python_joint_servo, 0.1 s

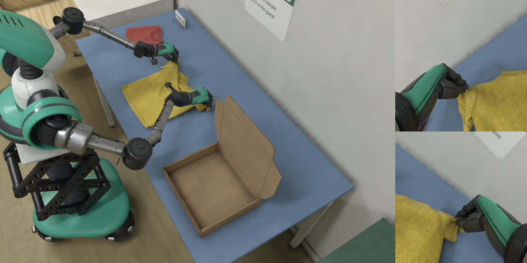R joints 72 40 -75 86 13 -47 70, 711 -161 40, 43 1 -90, 90 0 43, 0, tips 14 41 125, 23 53 126, 3 52 126, -12 47 122, -28 49 109. L joints 99 38 -112 83 19 -40 93, 723 173 43, 43 -1 -90, -90 0 -43, 0, tips 14 -45 124, 26 -47 124, 3 -53 127, -13 -47 122, -27 -49 109. Torso joints 200. Base. Camera 133 -1047 1194, 31 52 -80, 86 -50 1
right.servo_j([1.262, 0.695, -1.302, 1.504, 0.222, -0.828, 1.219])
right.gripper.move(0.000)
right.move_thumb(0.014, 0.041, 0.125)
right.move_index(0.023, 0.053, 0.126)
right.move_middle(0.003, 0.052, 0.126)
right.move_ring(-0.012, 0.047, 0.122)
right.move_little(-0.028, 0.049, 0.109)
left.servo_j([1.731, 0.670, -1.951, 1.449, 0.326, -0.696, 1.623])
left.gripper.move(0.000)
left.move_thumb(0.014, -0.045, 0.124)
left.move_index(0.026, -0.047, 0.124)
left.move_middle(0.003, -0.053, 0.127)
left.move_ring(-0.013, -0.047, 0.122)
left.move_little(-0.027, -0.049, 0.109)
torso.move(0.200)
base.move(0.000, 0.000, 0.000)

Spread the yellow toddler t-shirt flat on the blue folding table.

right.servo_j([1.263, 0.680, -1.308, 1.473, 0.236, -0.818, 1.209])
right.move_thumb(0.019, 0.070, 0.110)
right.move_index(0.019, 0.034, 0.118)
right.move_middle(0.004, 0.043, 0.121)
left.servo_j([1.722, 0.651, -1.962, 1.412, 0.339, -0.673, 1.624])
left.move_thumb(0.018, -0.073, 0.111)
left.move_index(0.020, -0.036, 0.119)
left.move_middle(0.005, -0.042, 0.121)
left.move_ring(-0.013, -0.048, 0.122)
